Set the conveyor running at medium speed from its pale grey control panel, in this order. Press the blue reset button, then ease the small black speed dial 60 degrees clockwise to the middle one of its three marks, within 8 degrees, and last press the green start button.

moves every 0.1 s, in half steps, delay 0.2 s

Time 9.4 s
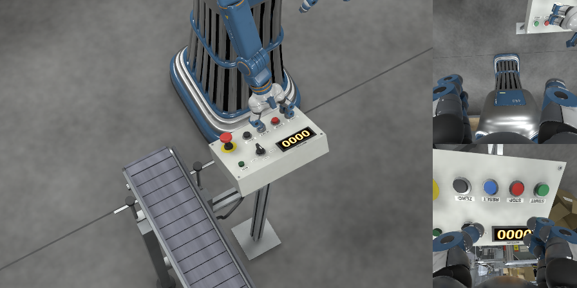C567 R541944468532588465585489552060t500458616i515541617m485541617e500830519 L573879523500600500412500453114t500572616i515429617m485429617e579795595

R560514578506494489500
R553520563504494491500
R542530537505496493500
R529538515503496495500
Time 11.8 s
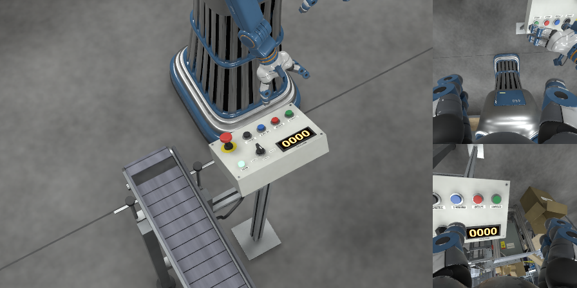C567 R545932485542586472580479556114t500429616i515569617m485570617e493818525 L573879523500600500412500453114t500572616i515429617m485429617e579795595

hold
R500500500
hold
hold
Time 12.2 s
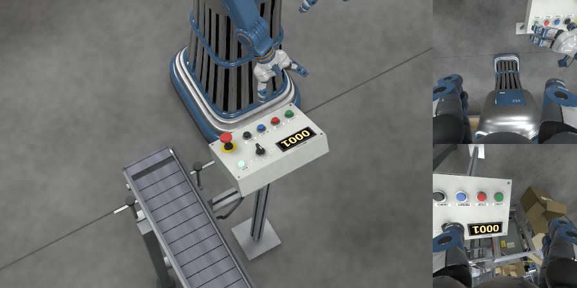C567 R544931484542586472580479556114t500428615i515570617m485571617e491817526 L573879523500600500412500453114t500572616i515429617m485429617e579795595

hold
hold
hold
hold
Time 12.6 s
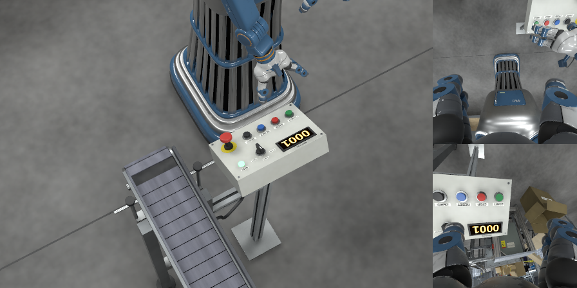C567 R544931484542586472580479556114t500428615i515570617m485571617e491817526 L573879523500600500412500453114t500572616i515429617m485429617e579795595

hold
hold
hold
hold
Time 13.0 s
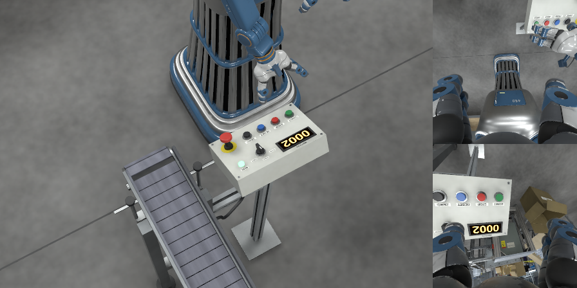C567 R544931484542586472580479556114t500428615i515570617m485571617e491817526 L573879523500600500412500453114t500572616i515429617m485429617e579795595

hold
hold
hold
hold
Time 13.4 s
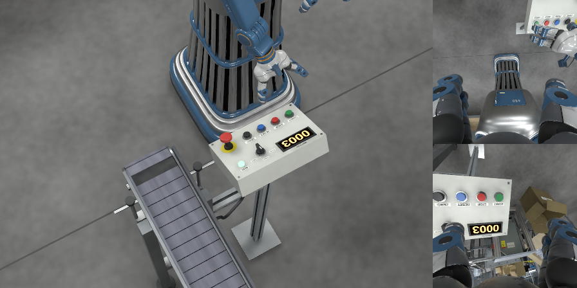C567 R544931484542586472580479556114t500428615i515570617m485571617e491817526 L573879523500600500412500453114t500572616i515429617m485429617e579795595

hold
hold
hold
hold
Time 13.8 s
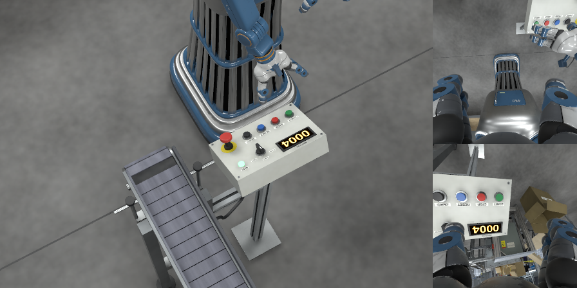C567 R544931484542586472580479556114t500428615i515570617m485571617e491817526 L573879523500600500412500453114t500572616i515429617m485429617e579795595

done
